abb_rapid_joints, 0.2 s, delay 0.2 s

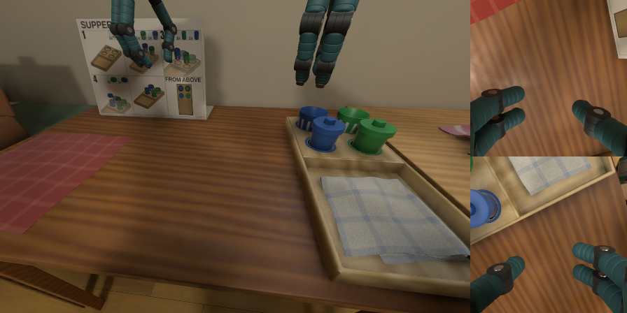R joints 103 24 -67 85 90 -96 -99, 442 68 223, 0 1 -100, -100 -1 0, 45, tips 0 -31 146, 12 30 147, -12 31 147. L joints 79 91 -60 107 -81 88 38, 436 377 219, 0 0 -100, 100 3 0, 44, tips 0 31 145, 12 -31 147, -12 -30 147. Torso joints 462. Base. Head 30 38. Camera 182 42 261, 68 39 -62, 50 -87 0
T_ROB_R: MoveAbsJ [102.8,24.1,-66.7,85.0,90.2,-96.0,-98.6], vmax, fine, tool0;
T_ROB_R: g_MoveTo 44.9;
T_ROB_R: Set_thumb [0.0,-31.5,145.6];
T_ROB_R: Set_index [11.5,30.4,146.7];
T_ROB_R: Set_middle [-11.5,30.7,146.8];
T_ROB_L: MoveAbsJ [78.5,91.0,-60.4,107.2,-81.1,87.8,37.5], vmax, fine, tool0;
T_ROB_L: g_MoveTo 44.4;
T_ROB_L: Set_thumb [0.0,31.1,145.1];
T_ROB_L: Set_index [11.5,-30.7,146.7];
T_ROB_L: Set_middle [-11.5,-30.1,146.5];
Set_torso [461.8];
Set_base [0.0,0.0,0.0];
Set_head [30.0,38.1];

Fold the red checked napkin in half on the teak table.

T_ROB_R: MoveAbsJ [102.9,24.0,-66.7,85.0,90.3,-96.0,-98.5], vmax, fine, tool0;
T_ROB_R: Set_thumb [0.0,-31.6,145.6];
T_ROB_R: Set_index [11.5,30.1,146.6];
T_ROB_R: Set_middle [-11.5,30.8,146.8];
T_ROB_L: MoveAbsJ [78.5,91.2,-60.4,107.2,-81.0,87.8,37.4], vmax, fine, tool0;
T_ROB_L: g_MoveTo 44.6;
T_ROB_L: Set_thumb [0.0,31.2,145.1];
T_ROB_L: Set_index [11.5,-30.9,146.7];
T_ROB_L: Set_middle [-11.5,-30.2,146.5];
Set_base [-11.4,37.8,3.3];
Set_head [29.9,38.1];
